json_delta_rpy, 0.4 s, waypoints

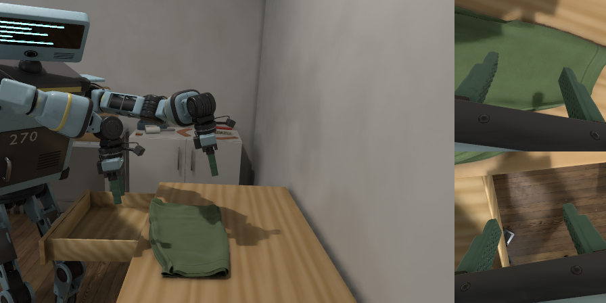R 523 -6 950, 18 3 -98, 67 -74 10, 71. L 711 220 1025, 20 13 -97, 61 -79 2, 70. Base. Camera 1283 -673 1370, -49 83 -26, 85 52 6

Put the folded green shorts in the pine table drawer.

{"right": {"position": {"x": 29.4, "y": 103.3, "z": 66.2}, "rotation": {"roll": 7.2, "pitch": -0.9, "yaw": -5.1}}, "left": {"position": {"x": 0.0, "y": 0.0, "z": -0.2}, "rotation": {"roll": 0.0, "pitch": 0.1, "yaw": -0.1}}, "base": {"forward": 0.1, "left": 0.0, "turn_left": 0.0}}
